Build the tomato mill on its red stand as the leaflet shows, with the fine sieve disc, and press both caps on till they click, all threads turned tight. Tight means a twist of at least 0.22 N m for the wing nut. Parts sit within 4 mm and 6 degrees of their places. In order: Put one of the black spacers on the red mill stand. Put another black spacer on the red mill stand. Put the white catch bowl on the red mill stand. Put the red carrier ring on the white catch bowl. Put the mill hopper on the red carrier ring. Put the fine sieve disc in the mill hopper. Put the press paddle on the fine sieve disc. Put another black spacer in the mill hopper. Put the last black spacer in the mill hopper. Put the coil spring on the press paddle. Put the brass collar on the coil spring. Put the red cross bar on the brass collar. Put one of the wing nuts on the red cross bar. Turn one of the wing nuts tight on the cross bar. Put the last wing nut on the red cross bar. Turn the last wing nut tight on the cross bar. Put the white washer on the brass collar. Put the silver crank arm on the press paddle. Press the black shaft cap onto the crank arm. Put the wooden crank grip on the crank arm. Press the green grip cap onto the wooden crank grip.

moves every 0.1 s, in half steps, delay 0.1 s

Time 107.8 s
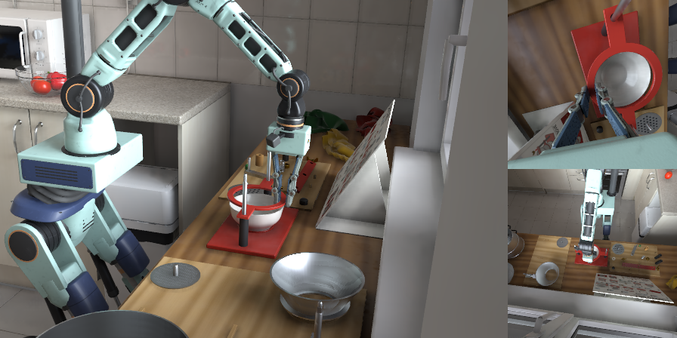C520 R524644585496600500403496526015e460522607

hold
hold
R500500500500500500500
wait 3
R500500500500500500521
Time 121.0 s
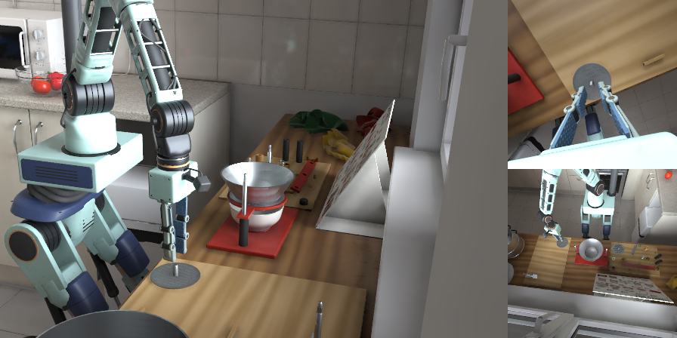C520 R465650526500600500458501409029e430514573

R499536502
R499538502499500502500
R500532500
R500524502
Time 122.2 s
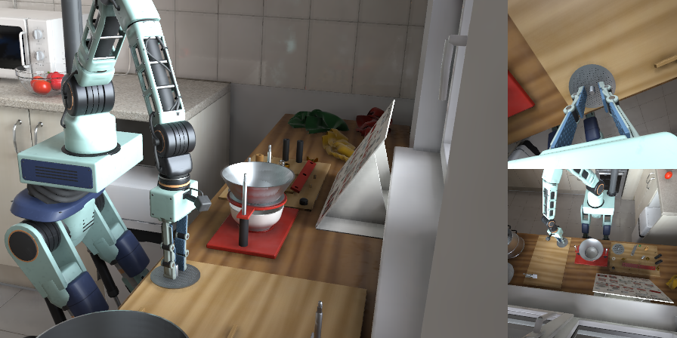C520 R465660527499600500459500409025e434519568

hold
hold
hold
R500500500500500500496
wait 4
R503472503
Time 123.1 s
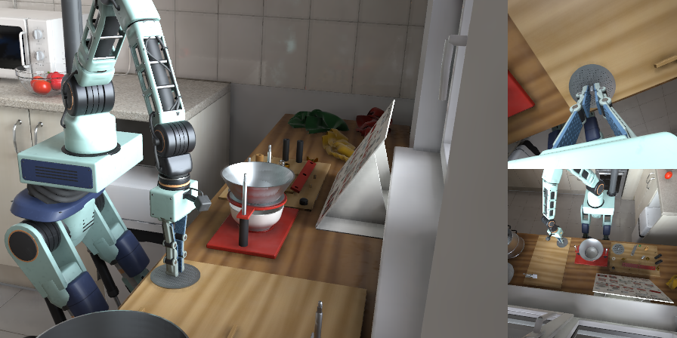C520 R465660527499600500459499409011e434519568

R507442511
R517418527500498500500
R527406541500496500500
R534400551502496500500
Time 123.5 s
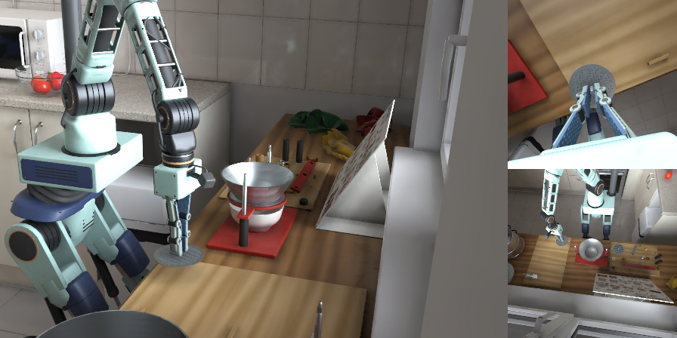C520 R468646531500600499460499408011e430513575

R536400553502496500500
R538398552502496500500
R536400553500496502500
R539406558500494502500
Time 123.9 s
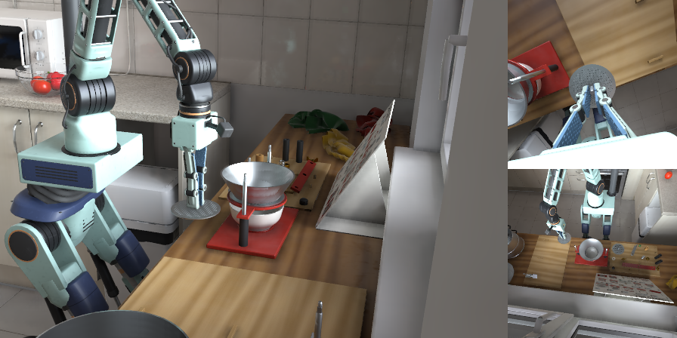C520 R475624542500600499463499407011e423505590

R545414563502494500500
R552432576502494500500
R559454586502494500500
R565476595502494500500
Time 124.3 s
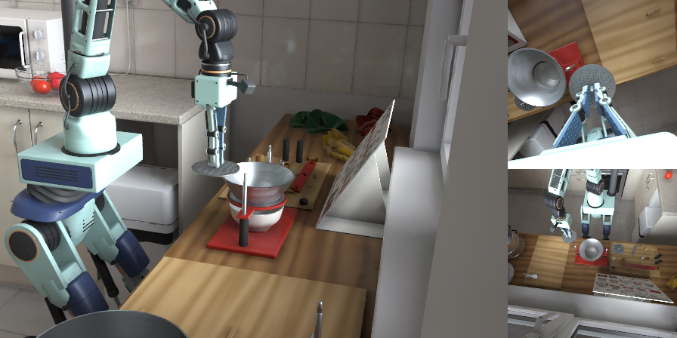C520 R485607557500600499467499406011e418502600

R566494599502492500500
R563514593502492500500
R559532588502494500500
R551562572500494498500
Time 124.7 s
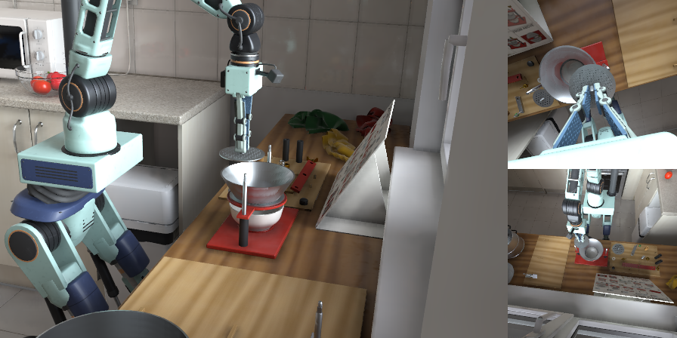C520 R499608578499600500472499404011e422502603

R539584556
R527588541501496498500
R517576525e543520481
R509554510
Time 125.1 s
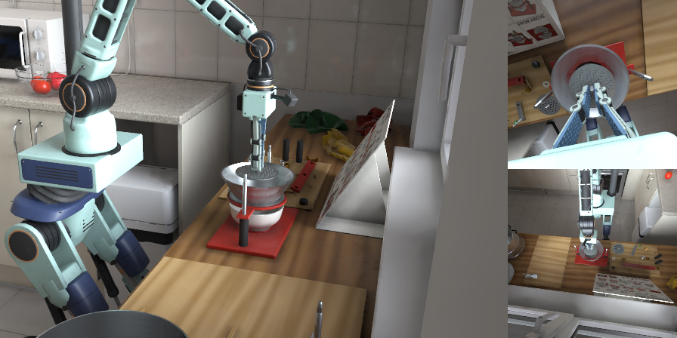C520 R507625589499600499475499403011e434506601

R502534501
R498518500
R498508500
hold
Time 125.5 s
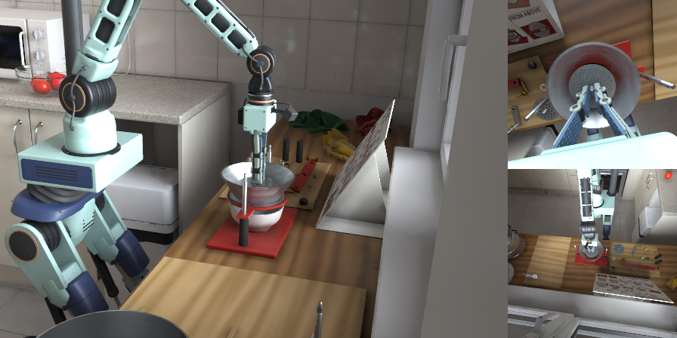C520 R508632590500600500475500403011e438509599

hold
R500500500
hold
R500502500
R500514498
R499524496499500502500
R497526497
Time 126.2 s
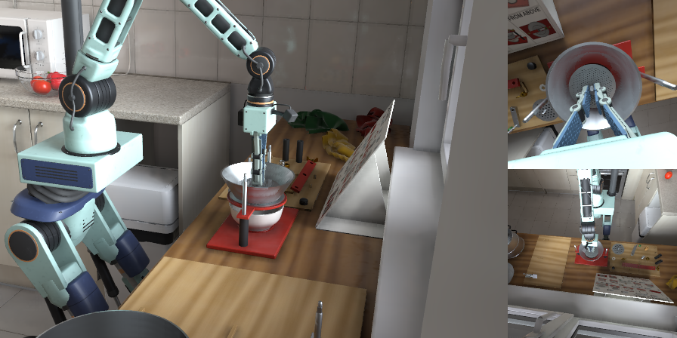C520 R508633590500600500475500403011e439509599

R500524498
R500520498
R498520500
R500516500
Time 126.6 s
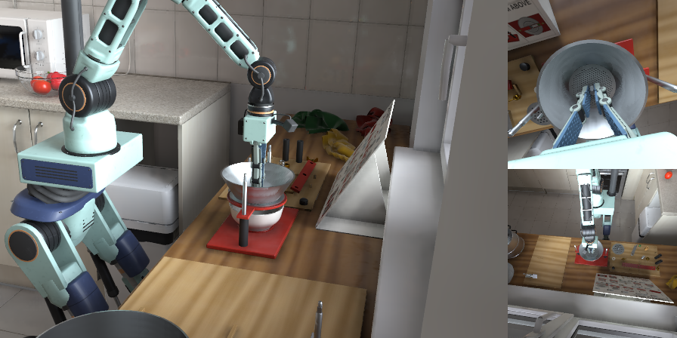C520 R508639590499600499475499403011e442511598

R500514500
R500510500
hold
hold
